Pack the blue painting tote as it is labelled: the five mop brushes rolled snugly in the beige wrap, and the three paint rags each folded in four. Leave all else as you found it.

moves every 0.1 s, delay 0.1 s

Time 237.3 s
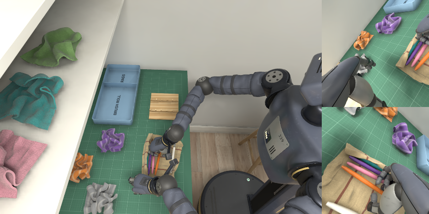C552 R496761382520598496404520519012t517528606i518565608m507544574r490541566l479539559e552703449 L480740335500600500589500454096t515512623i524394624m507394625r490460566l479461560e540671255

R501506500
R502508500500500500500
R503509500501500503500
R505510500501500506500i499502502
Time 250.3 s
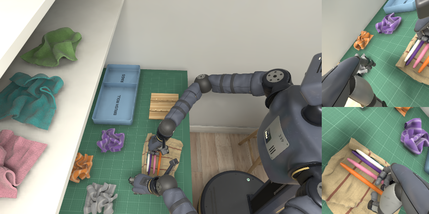C552 R497758384539592497408540508008t518531607i518563608m506543574r490541566l479539560e549699449 L480740335500600500589500454096t515512623i524394624m507394625r490460566l479461560e540671255

R500505500
R501507500
R501508500
R501509500i499502502
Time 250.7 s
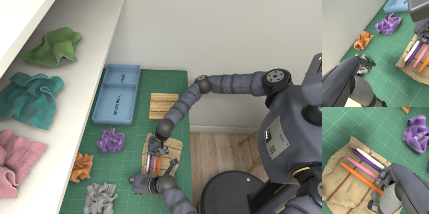C552 R497759384541591496409541507007t518531607i518561607m506543574r490541566l479539560e549700448 L480740335500600500589500454096t515512623i524394624m507394625r490460566l479461560e540671255

R500509500
R500509500i499505503
R500509500
R499509500i498507504
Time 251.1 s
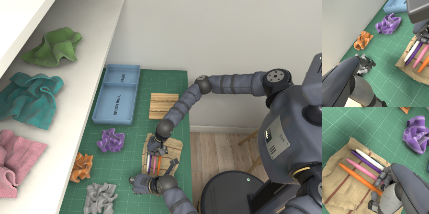C552 R496760384540592496409540508005t517531607i519559606m506543574r490541566l479539560e549700448 L480740335500600500589500454096t515512623i524394624m507394625r490460566l479461560e540671255

R499509501i498508504
R500509501i498508505
R500510501i498509505
hold
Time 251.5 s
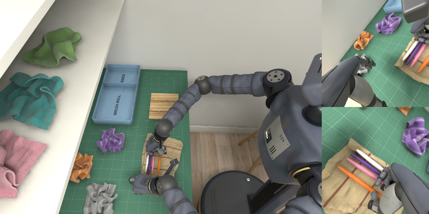C552 R495759384540592496409540507006t517531607i518560607m506543574r490541566l479539560e549700447 L480740335500600500589500454096t515512623i524394624m507394625r490460566l479461560e540671255

R502510502i498509504
Ri498509504
Ri498510504
hold
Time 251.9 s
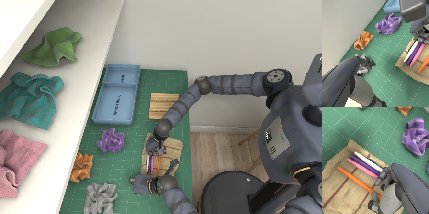C552 R494759384539592496408540507006t517531607i518561607m506543575r490541566l479539560e548700447 L480740335500600500589500454096t515512623i524394624m507394625r490460566l479461560e540671255

hold
hold
hold
hold
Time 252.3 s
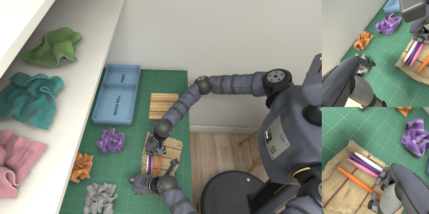C552 R494759383539592496408539507007t517531607i518562608m506543574r490541566l479539560e548700447 L480740335500600500589500454096t515512623i524394624m507394625r490460566l479461560e540671255

hold
hold
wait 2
Ri498509503
R502510502
